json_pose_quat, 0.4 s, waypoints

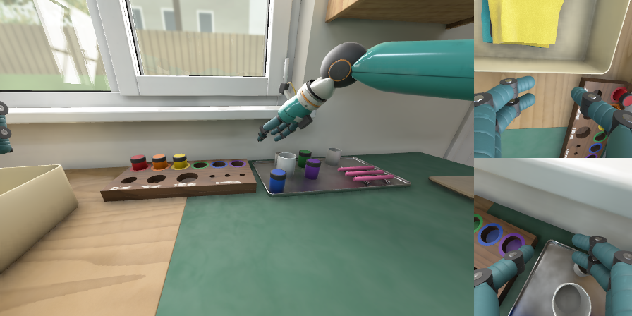R 636 -212 116, 66 28 -70, 39 -92 0, 45, tips 0 -31 145, 12 30 147, -12 30 147. L 446 264 163, 18 -1 -98, 98 0 18, 42, tips 0 30 145, 12 -29 147, -12 -29 147. Base. Head -12 22. Camera 199 -19 233, 91 -19 -37, -21 -98 0
{"right": {"position": [0.636, -0.212, 0.116], "rotation": [0.077, -0.904, -0.181, -0.379], "gripper": 0.045, "thumb": [0.000, -0.031, 0.145], "index": [0.012, 0.030, 0.147], "middle": [-0.012, 0.030, 0.147]}, "left": {"position": [0.446, 0.264, 0.163], "rotation": [0.065, 0.705, 0.703, 0.059], "gripper": 0.042, "thumb": [0.000, 0.030, 0.145], "index": [0.012, -0.029, 0.147], "middle": [-0.012, -0.029, 0.147]}, "base": [0.000, 0.000, 0.000], "head": [-0.209, 0.383]}

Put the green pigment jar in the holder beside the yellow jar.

{"right": {"position": [0.630, -0.348, 0.100], "rotation": [0.048, -0.916, -0.110, -0.382], "gripper": 0.044}, "left": {"index": [0.012, -0.030, 0.147]}, "head": [-0.209, 0.385]}
